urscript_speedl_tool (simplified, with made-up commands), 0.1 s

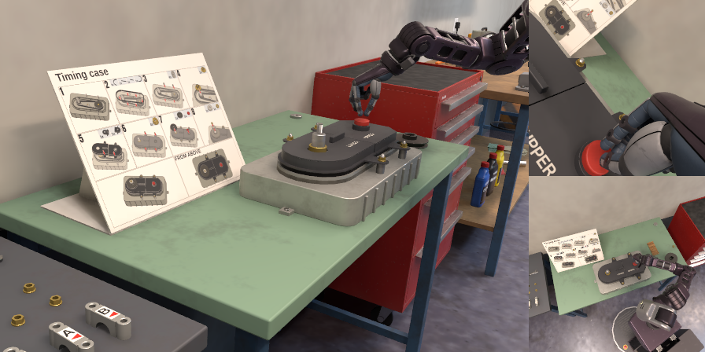R 255 304 1372, 0 100 0, -96 0 28, 1, tips 13 31 105, 20 44 106, 5 45 105, -8 34 56, -18 33 50. Base. Camera 455, 2 33 94, 100 -7 0

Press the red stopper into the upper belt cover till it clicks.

speedl(in_tool([0.000, 0.000, 0.000, 0.00, 0.00, 0.00]), a=5)
rq_move(255)
set_thumb([0.000, 0.015, 0.000])
set_index([0.000, 0.000, 0.000])
set_middle([0.000, 0.000, 0.000])
set_ring([0.000, 0.000, 0.000])
set_little([0.000, 0.000, 0.000])
set_base([0.000, 0.000, 0.00])
